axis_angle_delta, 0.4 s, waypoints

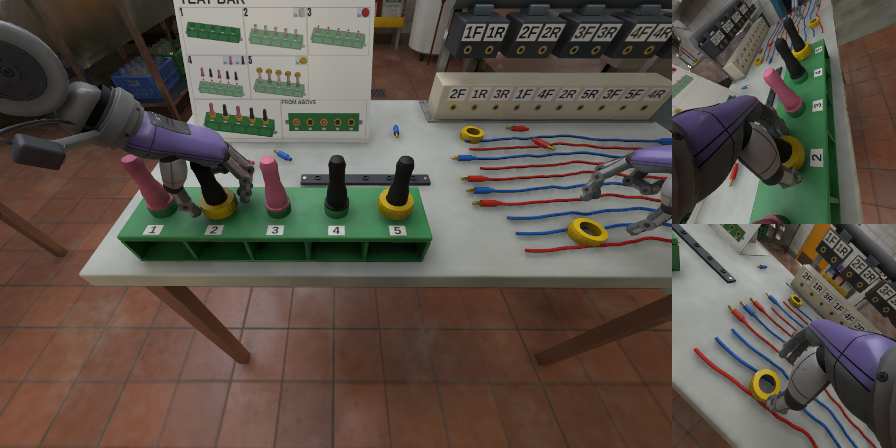R 480 -437 867, 0 0 -100, 97 25 0, 59, tips 15 10 124, 24 84 126, 6 84 125, -10 40 66. L 478 176 888, 0 0 -100, -49 87 0, 56, tips 15 -11 125, 23 -82 125, 6 -82 125, -10 -40 66. Base. Head 0 50. Camera 198 0 1168, 64 0 -77, 0 -100 0

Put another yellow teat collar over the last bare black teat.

right position: 0.0 0.0 -1.5; rotation: -0.44 -0.05 -0.90 0.1; gripper: 5.9; thumb: 0.0 0.0 0.0; index: 0.0 0.0 0.0; middle: 0.0 0.0 0.0; ring: 0.0 0.0 -0.1
left position: 0.0 0.0 0.0; rotation: 0.57 0.74 -0.35 0.2; gripper: 4.6; thumb: 0.0 -0.4 0.0; index: 0.0 0.5 0.1; middle: 0.0 0.5 0.1; ring: 0.0 0.0 -0.1
base: 0.0 0.0 0.0
